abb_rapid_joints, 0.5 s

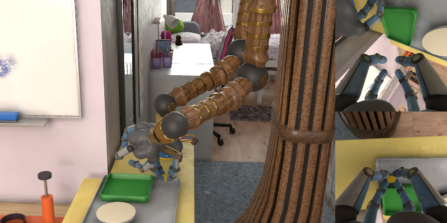R joints -81 17 40 63 -11 -77 -1, 398 221 52, -1 -1 -100, 69 73 -1, 20, tips 0 -20 177, 20 -1 177, 0 20 178, -19 -1 177. L joints 85 -13 -30 98 47 -94 -97, 502 380 207, 60 -54 -59, -44 39 -81, 41, tips 0 30 179, 30 0 179, 0 -30 179, -30 0 179. Torso joints 670. Camera 209 1738 829, 11 -94 -32, -99 -12 0
T_ROB_R: MoveAbsJ [-81.4,17.3,39.5,63.0,-10.6,-76.8,-1.0], vmax, fine, tool0;
T_ROB_R: g_MoveTo 19.6;
T_ROB_R: Set_thumb [0.0,-19.7,177.5];
T_ROB_R: Set_index [20.4,-1.0,177.0];
T_ROB_R: Set_middle [0.2,19.5,177.6];
T_ROB_R: Set_ring [-18.8,-0.8,177.0];
T_ROB_L: MoveAbsJ [85.0,-12.5,-29.7,97.9,46.9,-94.0,-97.4], vmax, fine, tool0;
T_ROB_L: g_MoveTo 40.6;
T_ROB_L: Set_thumb [0.0,30.2,179.0];
T_ROB_L: Set_index [29.9,0.1,178.8];
T_ROB_L: Set_middle [0.0,-30.0,179.0];
T_ROB_L: Set_ring [-29.9,0.2,178.8];
Set_torso [670.3];

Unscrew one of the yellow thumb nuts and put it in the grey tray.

T_ROB_R: MoveAbsJ [-79.7,18.1,39.2,57.7,-11.2,-71.5,-1.4], vmax, fine, tool0;
T_ROB_R: g_MoveTo 6.7;
T_ROB_R: Set_thumb [0.0,-20.8,177.5];
T_ROB_R: Set_index [20.7,-1.2,176.5];
T_ROB_R: Set_middle [0.3,20.6,177.7];
T_ROB_R: Set_ring [-19.7,-0.9,177.0];
T_ROB_L: MoveAbsJ [85.0,-12.5,-29.7,97.8,46.9,-94.0,-97.5], vmax, fine, tool0;
T_ROB_L: g_MoveTo 40.5;
T_ROB_L: Set_thumb [0.0,30.3,179.0];
T_ROB_L: Set_index [30.0,0.2,178.7];
T_ROB_L: Set_middle [0.0,-30.1,178.9];
T_ROB_L: Set_ring [-30.0,0.2,178.7];
